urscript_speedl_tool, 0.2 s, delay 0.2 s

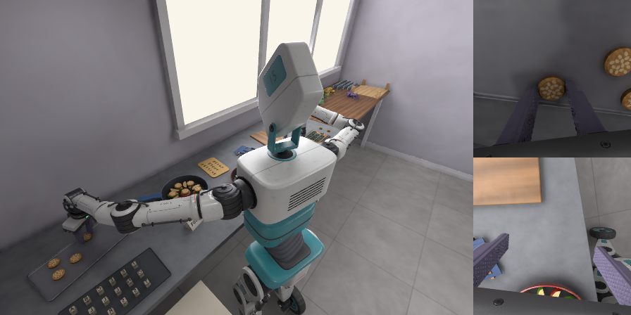R 339 680 1131, -1 100 1, 44 1 -90, 128. L -674 838 591, -27 96 4, -16 -1 -99, 41. Base. Camera 1718, 0 57 82, 100 0 0

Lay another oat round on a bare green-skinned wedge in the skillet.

speedl(in_tool([0.000, 0.000, 0.000, 0.00, 0.00, 0.00]), a=5) # right
rq_move(0) # right
speedl(in_tool([-0.005, -0.001, -0.019, 0.00, 0.00, 0.00]), a=5) # left
rq_move(181) # left
set_base([0.000, 0.000, 0.00])
